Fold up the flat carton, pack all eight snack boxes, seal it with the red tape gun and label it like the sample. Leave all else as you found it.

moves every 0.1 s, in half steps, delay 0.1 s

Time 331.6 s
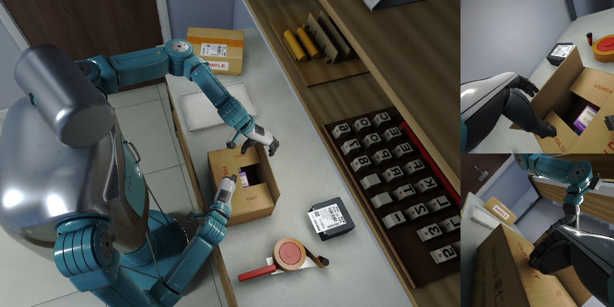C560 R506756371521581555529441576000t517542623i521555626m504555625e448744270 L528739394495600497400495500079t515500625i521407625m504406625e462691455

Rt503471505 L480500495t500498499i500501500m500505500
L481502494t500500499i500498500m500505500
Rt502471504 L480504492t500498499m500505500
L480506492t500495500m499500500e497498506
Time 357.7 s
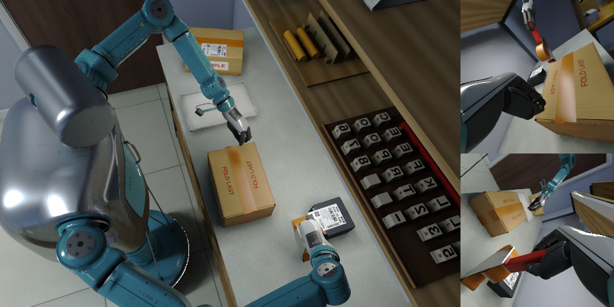C560 R563717318538588527467486593017t515529625i522560626m505562625e490684258 L515748411516597484426523563000t514455623i522447626m504450626e446665473

R506504503
R517518505
R523526507
R523526507
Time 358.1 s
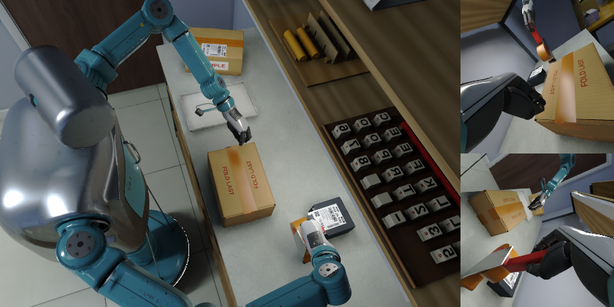C560 R565719318538588527467486593017t514529625i521560625m505562625e492685262 L515748411516597484426523563000t514455623i522447626m504450626e446665473

R509520502t503520494
R486516495500498497500
R462510485501498496500e472504450
R442508477501498496500e456506430
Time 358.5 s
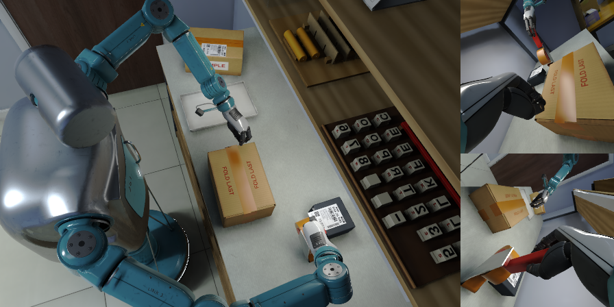C560 R565724318539588527466486593017t514529625i521560626m505562625e490687259 L516748411516597484426523563000t514455623i522447626m504450626e446665473

R427512474503496494500e447506422
R417518470503494494500e437506421
R412524466503494494500t505520494m499493497e429506424
R409532466503494494500e423502430 Li499502499
